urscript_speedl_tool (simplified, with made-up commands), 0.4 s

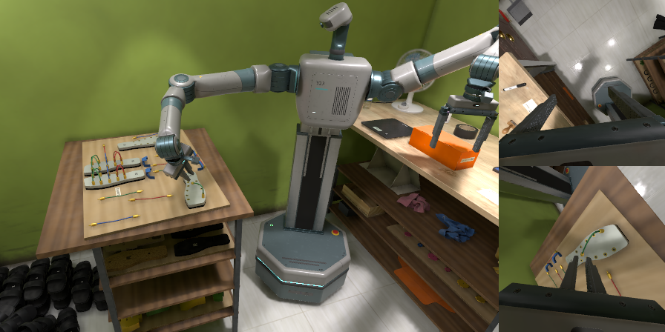R -215 713 1120, 13 80 58, -41 58 -70, 18. L 712 462 974, 0 100 0, -99 0 12, 128. Base. Camera 833, 2 51 86, 100 -4 0

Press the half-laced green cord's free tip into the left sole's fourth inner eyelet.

right: speedl(in_tool([-0.001, 0.008, 0.109, 0.05, -0.14, 0.00]), a=5)
right: rq_move(218)
left: speedl(in_tool([0.000, 0.000, 0.000, 0.00, 0.00, 0.00]), a=5)
left: rq_move(0)
set_base([0.000, 0.000, 0.000])
